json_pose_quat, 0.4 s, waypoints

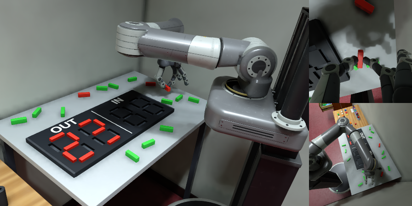R 389 -340 876, -3 -4 -100, -64 -76 5, 10, tips 0 -18 175, 30 108 170, 0 15 177, -30 105 171. Camera 154 883 1439, 20 -86 -48, -95 -28 11
{"arm": {"position": [0.389, -0.340, 0.876], "rotation": [0.025, 0.939, -0.344, -0.006], "gripper": 0.010, "thumb": [0.000, -0.018, 0.175], "index": [0.030, 0.108, 0.170], "middle": [0.000, 0.015, 0.177], "ring": [-0.030, 0.105, 0.171]}}

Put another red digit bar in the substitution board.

{"arm": {"position": [0.413, -0.241, 0.878], "rotation": [0.019, 0.953, -0.303, -0.007], "gripper": 0.000, "thumb": [0.000, -0.008, 0.171], "index": [0.030, 0.102, 0.174], "middle": [0.000, -0.001, 0.171], "ring": [-0.030, 0.096, 0.176]}}
